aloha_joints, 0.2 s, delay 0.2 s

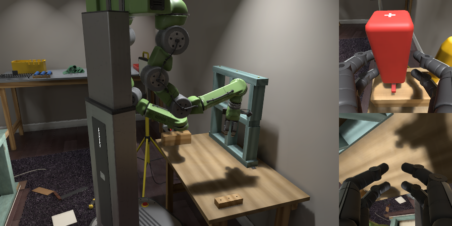R joints 20 -27 55 80 141 136 -109, 417 -267 227, 8 19 -98, -75 -64 -19, 20, tips 19 -19 147, 18 18 147, -18 18 146, -18 -18 146. L joints -46 -13 26 56 72 125 -18, 398 187 146, 40 85 -35, 90 -44 -2, 58, tips 18 37 146, 18 -37 146, -18 -37 146, -18 37 146. Torso joints 688. Base. Camera -623 -1039 743, 60 73 -31, 77 -64 1
[-0.801, -0.220, 0.449, 0.982, 1.263, 2.188, -0.317, 0.46, 0.018, 0.037, 0.146, 0.018, -0.037, 0.146, -0.018, -0.037, 0.146, -0.018, 0.037, 0.146, 0.353, -0.471, 0.957, 1.400, 2.465, 2.375, -1.896, 0.16, 0.019, -0.019, 0.147, 0.018, 0.018, 0.147, -0.018, 0.018, 0.146, -0.018, -0.018, 0.146, 0.688, 0.000, 0.000, 0.000]

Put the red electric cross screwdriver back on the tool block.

[-0.931, -0.168, 0.464, 0.908, 1.208, 2.366, -0.368, 0.58, 0.018, 0.045, 0.146, 0.018, -0.045, 0.146, -0.018, -0.045, 0.146, -0.018, 0.045, 0.146, 0.353, -0.472, 0.957, 1.401, 2.465, 2.376, -1.896, 0.16, 0.019, -0.018, 0.147, 0.018, 0.018, 0.147, -0.018, 0.018, 0.146, -0.018, -0.018, 0.146, 0.688, 0.000, 0.000, 0.000]
